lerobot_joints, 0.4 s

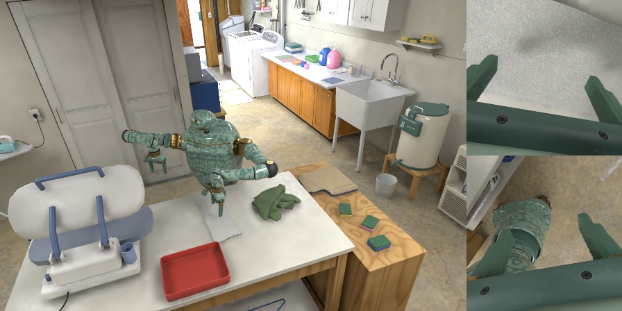R joints 139 64 -99 135 -103 118 -150, 361 -252 155, 0 0 -100, 0 -100 0, 80. L joints 107 48 -89 114 122 -102 49, 496 178 51, 9 -10 -99, -76 -65 0, 110. Torso joints 215. Base. Camera 1676 755 1162, -80 -31 -51, -31 95 -8
{"right_j1.pos": 138.9, "right_j2.pos": 64.4, "right_j3.pos": -98.7, "right_j4.pos": 134.5, "right_j5.pos": -103.1, "right_j6.pos": 118.2, "right_j7.pos": -149.8, "right_grip.pos": 73, "left_j1.pos": 106.8, "left_j2.pos": 47.6, "left_j3.pos": -89.0, "left_j4.pos": 114.4, "left_j5.pos": 122.4, "left_j6.pos": -102.2, "left_j7.pos": 49.3, "left_grip.pos": 100, "t1.pos": 215.4, "forward.pos": 0.0, "left.pos": 0.0, "turn_left.pos": 0.0}

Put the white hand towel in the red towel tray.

{"right_j1.pos": 139.6, "right_j2.pos": 65.8, "right_j3.pos": -99.3, "right_j4.pos": 134.6, "right_j5.pos": -104.0, "right_j6.pos": 119.7, "right_j7.pos": -151.2, "right_grip.pos": 73, "left_j1.pos": 106.4, "left_j2.pos": 47.5, "left_j3.pos": -88.9, "left_j4.pos": 114.8, "left_j5.pos": 121.9, "left_j6.pos": -102.0, "left_j7.pos": 48.7, "left_grip.pos": 100, "t1.pos": 215.4, "forward.pos": 0.0, "left.pos": 0.0, "turn_left.pos": 0.0}
